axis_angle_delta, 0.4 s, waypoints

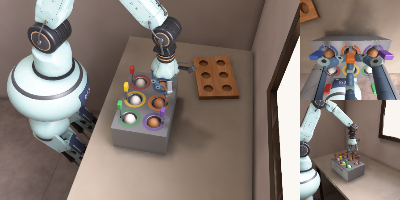R 405 -123 199, -1 1 -100, -59 -80 0, 11, tips 0 -18 146, 17 10 146, -3 2 145. Base. Camera 446 -960 1088, -7 66 -75, 99 10 -1

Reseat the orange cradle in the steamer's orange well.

position: 0.0 0.0 -0.7; gripper: 0.0; thumb: 0.0 1.5 -0.7; index: -1.8 -1.5 -1.1; middle: 1.4 -0.8 -1.0
base: 0.0 0.0 0.0
